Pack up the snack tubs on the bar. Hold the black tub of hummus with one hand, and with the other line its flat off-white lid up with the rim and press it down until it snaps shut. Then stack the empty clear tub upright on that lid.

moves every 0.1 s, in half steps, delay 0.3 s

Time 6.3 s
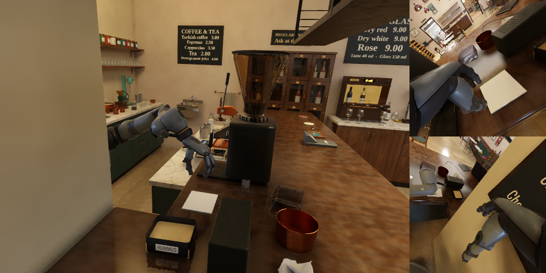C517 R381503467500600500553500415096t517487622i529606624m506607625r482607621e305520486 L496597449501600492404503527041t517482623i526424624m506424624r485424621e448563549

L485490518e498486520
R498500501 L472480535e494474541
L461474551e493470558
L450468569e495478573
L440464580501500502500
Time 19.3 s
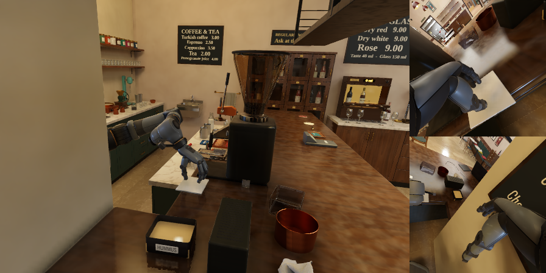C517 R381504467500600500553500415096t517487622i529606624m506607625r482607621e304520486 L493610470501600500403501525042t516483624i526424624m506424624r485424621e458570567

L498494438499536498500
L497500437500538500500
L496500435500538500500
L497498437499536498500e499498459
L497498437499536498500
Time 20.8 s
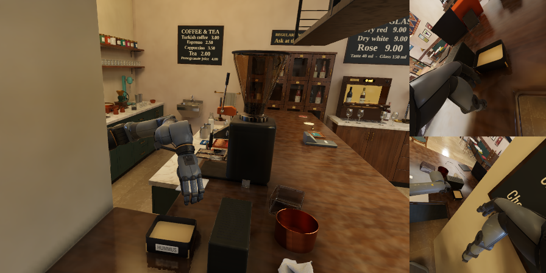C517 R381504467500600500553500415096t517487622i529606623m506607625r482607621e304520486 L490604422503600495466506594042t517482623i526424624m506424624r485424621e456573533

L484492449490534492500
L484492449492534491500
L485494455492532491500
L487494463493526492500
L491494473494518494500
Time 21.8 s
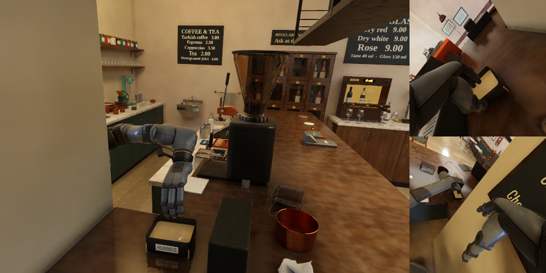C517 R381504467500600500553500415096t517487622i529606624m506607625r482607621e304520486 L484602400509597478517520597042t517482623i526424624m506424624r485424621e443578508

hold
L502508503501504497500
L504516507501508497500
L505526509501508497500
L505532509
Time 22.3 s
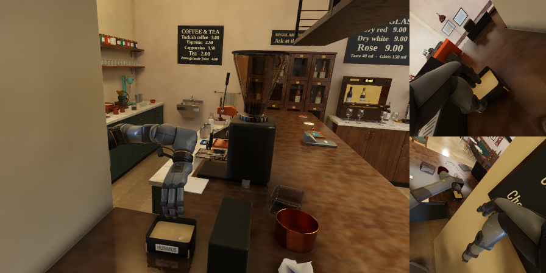C517 R381504467500600500553500415096t517487622i529606624m506607625r482607621e304520486 L484602400509597478517520596042t517482623i526424624m506424624r485424621e442578508

L504530507500502500500e515508514
L501522502500502500500
hold
L497502499
hold
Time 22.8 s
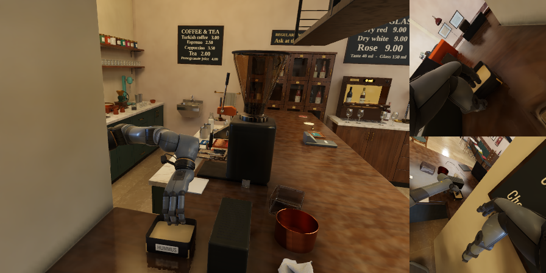C517 R382504467500600500553500415096t517487622i529606624m506607625r482607621e304520486 L485609402510597478522519596042t517482623i526424624m506424624r485424621e445581511

hold
hold
hold
Lt500495500i500504500m500505500r500505500
hold
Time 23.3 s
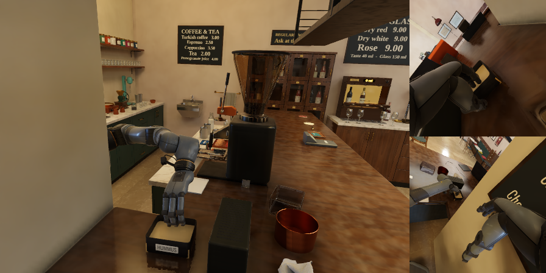C517 R381504467500600500553500415096t517487622i529606624m506607625r482607621e305520486 L485610402510597478523519596042t517482623i526424624m506424624r485424621e445581511

Li500504500r500505500
Lt500496500i500504500m500505500r500505500
Lt500497500i500504500m500505500r500505500
Lt500497500i500504500r500505500
Lt500496500i500504500m500505500r500505500
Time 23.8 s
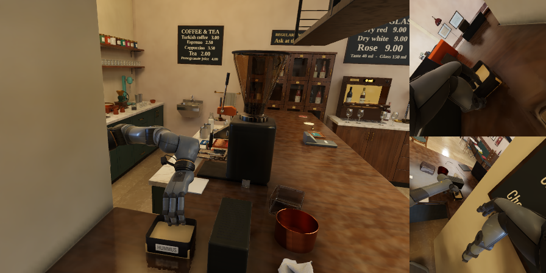C517 R381504467500600500553500415096t517487622i529606623m506607625r482607621e305520486 L485610402510597478523519596033t517478623i526428624m506429624r485429621e445581511

Lt500496500i500504500m500505500r500505500
Lt500496500i500504500m500505500r500505500
Lt500496500i500504500m500505500r500505500
Lt500496500i500504500m500505500r500505500
Lt500496500i500504500m500505500r500505500
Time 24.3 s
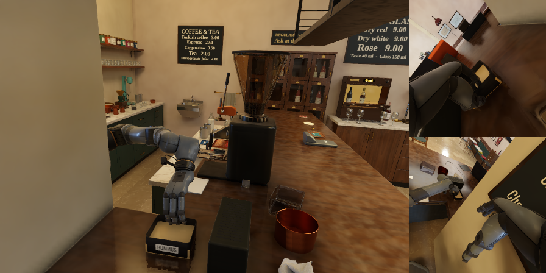C517 R381504467500600500553500415096t517487622i529606624m506607625r482607621e305520486 L485610402510597478523519596021t517473623i525434625m506437624r486437621e445581511

Lt500496500i500505500m500505500r500506500
Lt500496500i500505500m500500499r501506500
Lt500496500i500505500m500499500r500505500
Lt500496500i500505500r500501499
Lt500496500i500505500
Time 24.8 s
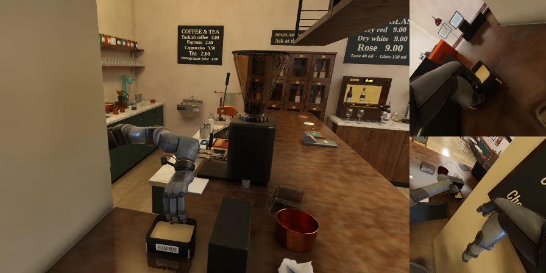C517 R381504467500600500553500415096t517487622i529606624m506607625r482607621e305520486 L485610402510597478523519596009t517467623i525440625m506443625r487444621e445581511

Lt500495500i500501500
Lt500495500r500499500
Lt501496498i500504498m500502499
Lt501493497i499508498m500503499
Lt501489495i499511496m500504498r500502499
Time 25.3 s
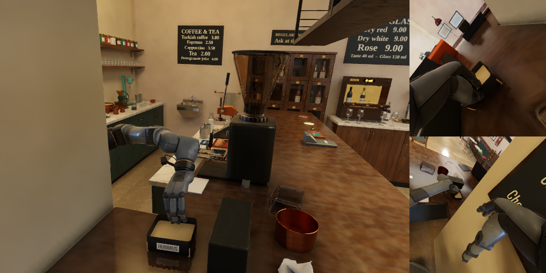C517 R381504467500600500553500415096t517487622i529606623m506607625r482607621e305520486 L485610402510597478523519596003t517462624i524444625m506441625r487446621e445581511

hold
Lm500502499r500501500
Lt502489496
hold
Lr500502499
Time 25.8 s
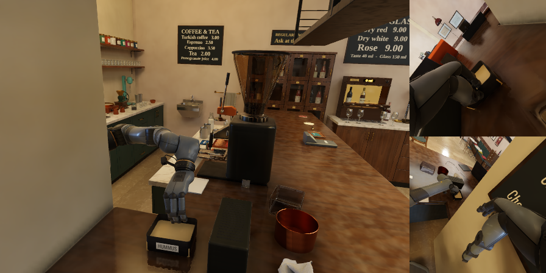C517 R381504467500600500553500415096t517487622i529606624m506607625r482607621e305520486 L485610402510597478522519596000t517461623i524446625m506445623r487446620e445581511

L500498504
L502498511
L504500523500502500500
L506500538500504500500
L507500551500504500500
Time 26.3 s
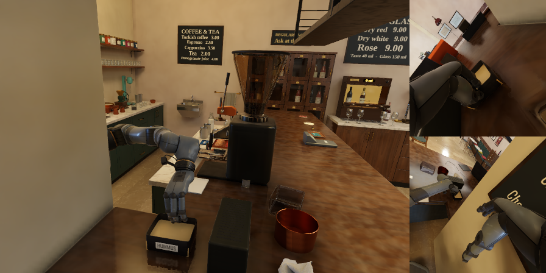C517 R381504467500600500553500415096t517487622i529606624m506607625r482607621e305520486 L485610402510597478522519596000t517461623i524446625m506445623r487446621e446581511

L511500561501506502500
L513502565501506502500
L511502566500506500500
L511502566500506500500
L511502566501506502500e519498563
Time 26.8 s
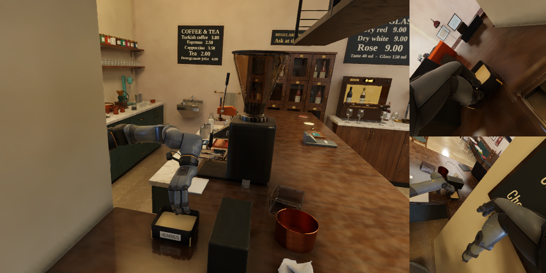C517 R381504467500600500553500415096t517487622i529606623m506607625r482607621e305520486 L487610414509597478526519595000t517461623i524446625m506445623r487446621e454582524

L511502566501506502500e514492559
L514502566501506502500
L514502566501506502500
L513502565501506502500
L511502561501506502500
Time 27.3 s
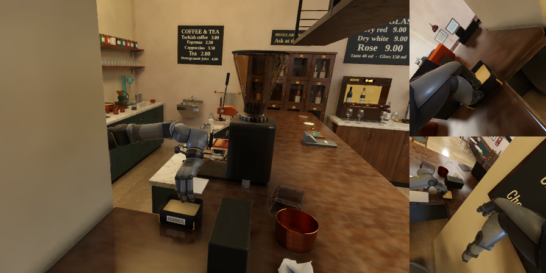C517 R381504467500600501553500415096t517487622i529606624m506607625r482607621e304520486 L490609432509597477531519593000t517460623i524446625m506445623r487446621e461581542

L510502552
L507502540501504502500
L505504527
L504504514
L503502505
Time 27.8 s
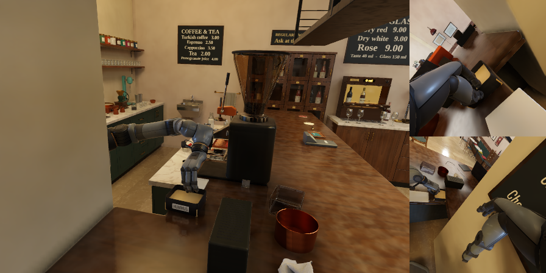C517 R381504467500600500553500415096t517487622i529606623m506607625r482607621e305520486 L493609447507597477535519592000t517460623i524446625m506445623r487446620e462581556

hold
hold
L502504499500500500500
Lt501495499i500504499r500501500
Lt500501500i500501500m500501500r500501500
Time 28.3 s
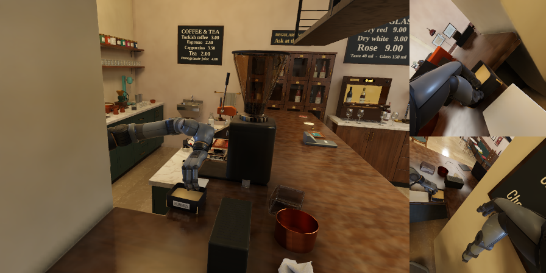C517 R381504467500600500553500415096t517487622i529606624m506607625r482607621e305520486 L493609450507597477536519591000t517460623i524446625m506445623r487446620e462581559

Li500499500m500499500r500499500
Lt500502500i500499500m500498500r500498500
L502502499t500502500i500498500m500497500r500497500
Lt500503500i500497500m500497500r500497500
Lt500509500i501489499m500491501r499492500
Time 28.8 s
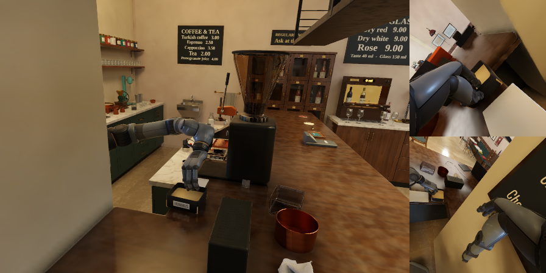C517 R381504467500600500553500415096t517487622i529606624m506607625r482607621e305520486 L493609450507597477536519591001t517462623i524444625m506444623r487445621e462581559

Lt500515501i501485500m500487501r499489500
Lt500519501i502484500m500486501r499485500
Lt500520500i502482500m500485500r498483501
L500500500t500517500i501484500m500484501r498481500
Lm500487500r499487500
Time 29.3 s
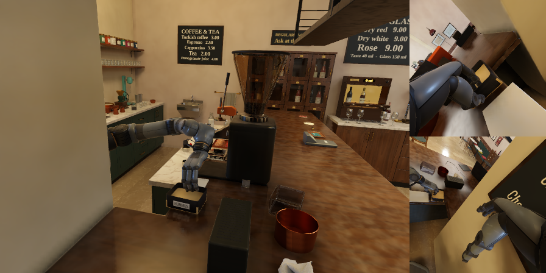C517 R381504467500600500553500415096t517487622i529606624m506607625r482607621e305520486 L493610450507597477536519591024t517473623i525432625m506433624r486435621e462581559

Lr499492500
Lr500497500
hold
hold
hold
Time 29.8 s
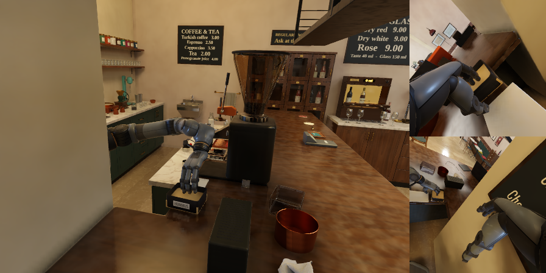C517 R381504467500600500553500415096t517487622i529606624m506607625r482607621e305520486 L493610450507597477536519591062t516492624i527414625m506414625r484415621e462581559

hold
L498496501
L498490501
L500482500
L500472500500498500500
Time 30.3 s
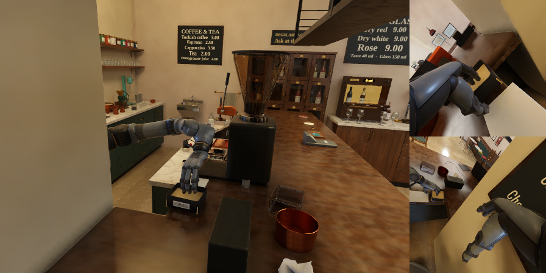C517 R381504467500600500553500415096t517487622i529606623m506607625r482607621e305520486 L493610450507597477536519591063t516493624i527414625m506414624r484414621e462581559

L499470503501492502500
L500472507501486502500
L499480510502478503500
L498490513502472503500
L499500514503466505500
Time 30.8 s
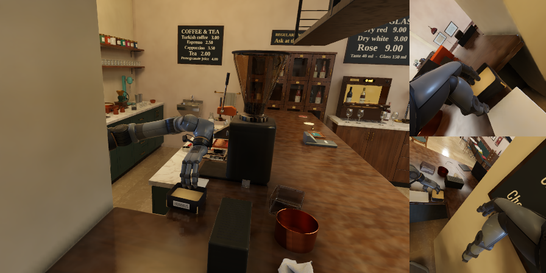C517 R381504467500600500553500415096t517487622i529606624m506607625r482607621e305520486 L493604451507597478532519593063t516493624i527414625m506414624r484414621e462580559

L500504516503462505500
L500506516503462505500e492486533
L500506516503462505500
L500504516501462506500
L499504517501462506500
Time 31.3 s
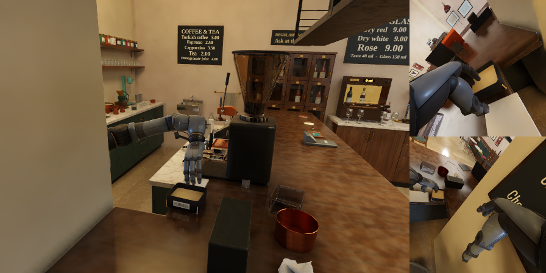C517 R381504467500600500553500415096t517487622i529606624m506607625r482607621e305520486 L493602454508598482503517598063t516493624i527414625m506414624r484414621e460577566

L500504516504462507500
L499504514504464507500
L499506514503462505500
L499506517502462503500
L499506517502462503500
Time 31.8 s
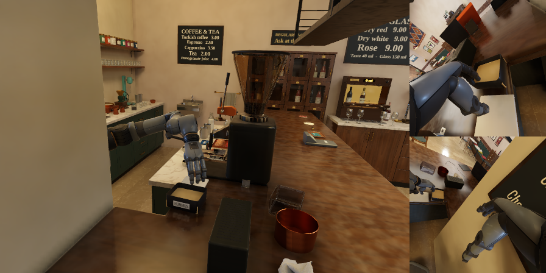C517 R381504467500600500553500415096t517487622i529606623m506607625r482607621e304520486 L493604459507599488468514594063t516493624i527414625m506414624r484414621e459575572

L499506517502462503500
L499508517501462502500
L499508517501462502500
L499506517501462502500
L498506515501462502500
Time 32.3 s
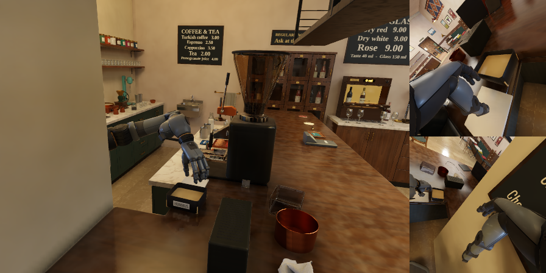C517 R381504467500600500553500415096t517487622i529606624m506607625r482607621e304520486 L493605464507599492437510577063t516493624i527414625m506414624r484414621e458575574

L496508516502462503500
L499508517502462503500
L499506517501462502500
L499506517501462502500e501494486
L498506515501464502500
